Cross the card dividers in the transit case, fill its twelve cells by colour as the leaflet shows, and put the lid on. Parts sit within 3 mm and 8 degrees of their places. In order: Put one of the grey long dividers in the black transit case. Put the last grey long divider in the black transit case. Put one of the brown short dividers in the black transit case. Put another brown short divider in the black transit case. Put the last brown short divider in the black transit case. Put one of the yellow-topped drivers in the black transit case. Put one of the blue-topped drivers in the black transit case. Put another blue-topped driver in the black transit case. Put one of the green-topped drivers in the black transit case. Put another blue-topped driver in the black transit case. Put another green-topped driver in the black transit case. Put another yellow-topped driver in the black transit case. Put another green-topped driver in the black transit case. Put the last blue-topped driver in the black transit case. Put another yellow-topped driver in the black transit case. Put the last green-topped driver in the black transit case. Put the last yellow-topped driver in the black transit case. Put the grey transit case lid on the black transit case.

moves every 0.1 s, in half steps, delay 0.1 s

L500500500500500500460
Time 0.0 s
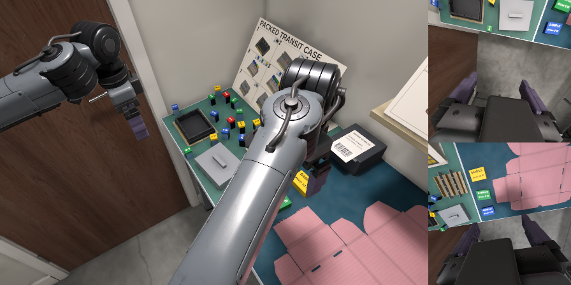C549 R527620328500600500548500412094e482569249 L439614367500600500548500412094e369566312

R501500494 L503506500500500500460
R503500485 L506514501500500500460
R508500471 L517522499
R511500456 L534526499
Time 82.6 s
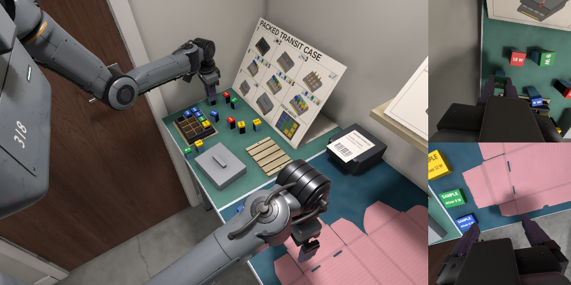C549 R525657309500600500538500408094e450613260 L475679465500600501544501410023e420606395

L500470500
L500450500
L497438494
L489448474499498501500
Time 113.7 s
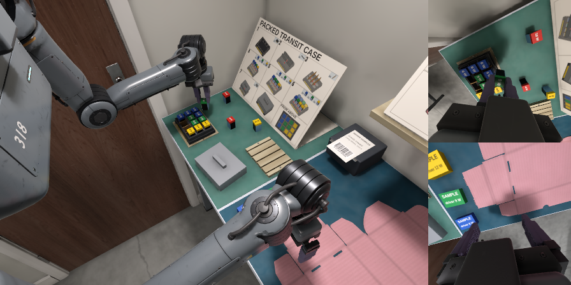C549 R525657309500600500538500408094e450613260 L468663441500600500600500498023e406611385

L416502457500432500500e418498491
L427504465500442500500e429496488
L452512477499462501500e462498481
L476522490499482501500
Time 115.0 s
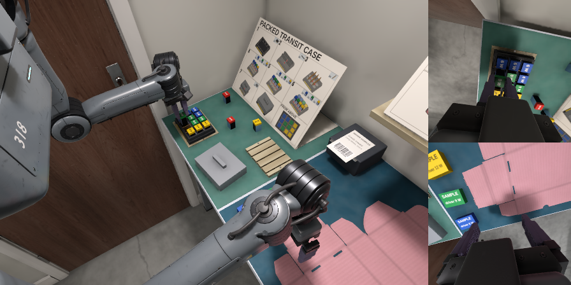C549 R525657309500600500538500408094e450613260 L449669431500600500588500548023e391612375

L497528500
L499522499
L501514499500500500511
L500508500
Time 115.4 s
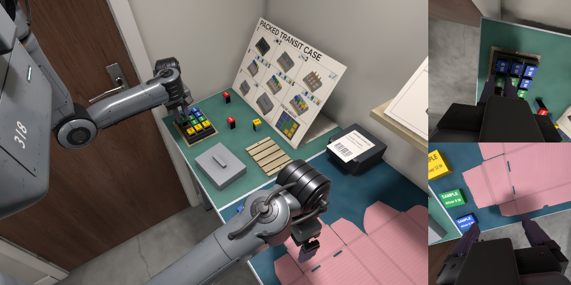C549 R525657309500600500538500408094e450613260 L449675431500600500588500548023e397613369

hold
hold
hold
hold
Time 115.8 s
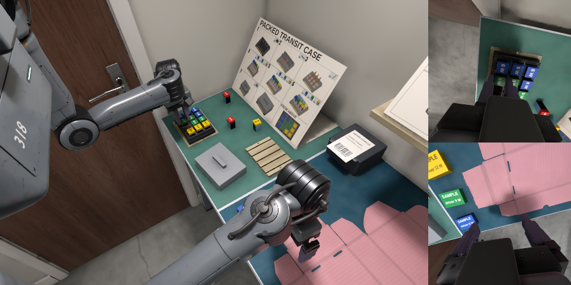C549 R525657309500600500538500408094e450613260 L449675431500600500588500548034e397613368

L503498500
L511490500
L527482499
L558486494500502500500
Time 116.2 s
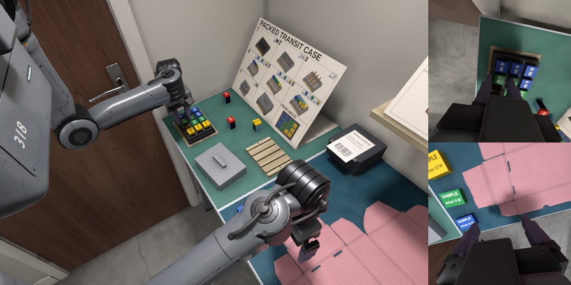C549 R525657309500600500538500408094e450613260 L450675431500600500588500548034e397613370

L589494488500504500500
L612498486499506499500
L618500486499506499500
L619500484500506500500
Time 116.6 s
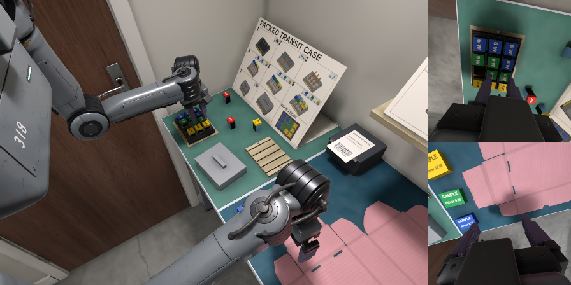C549 R525657309500600500538500408094e450613260 L468673429500600500589500545034e406612377

L619498484500506500500
L619498484501506499500
L618500486501506499500
L612500486
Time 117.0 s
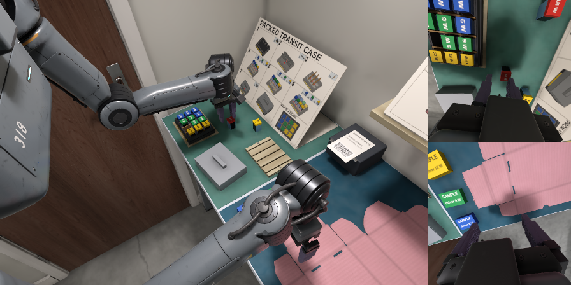C549 R525657309500600500538500408094e450613259 L494673426499600500591501541034e428607379

L602500487499504499500
L569504491
L537508495501502499500
L511508497
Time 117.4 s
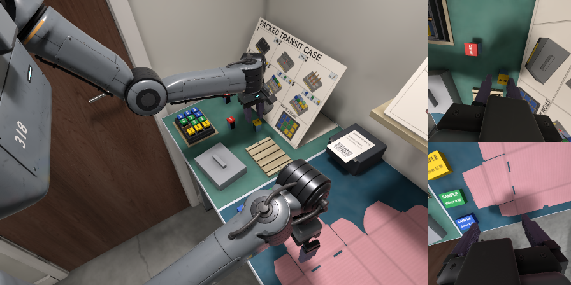C549 R526657309500600500538500408094e450613259 L516673423500600499592501539034e447598379

hold
hold
hold
L500502500
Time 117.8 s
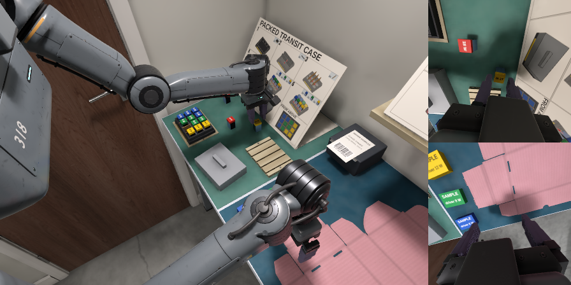C549 R525657309500600500538500408094e450613260 L517674423500600500592500538034e449597378

L500506500500502500500
L500512500500504500500
L499516501
L500516500
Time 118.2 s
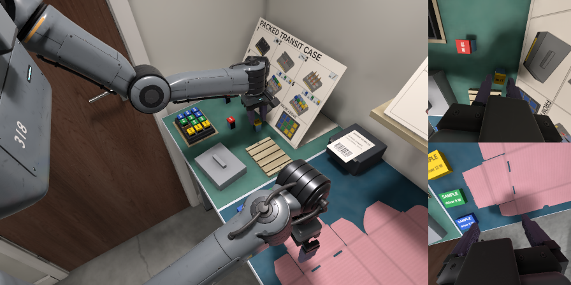C549 R525657309500600500538500408094e450613260 L517676423500600500593500537034e449596378

L500510500500500500483
L500504500
hold
hold
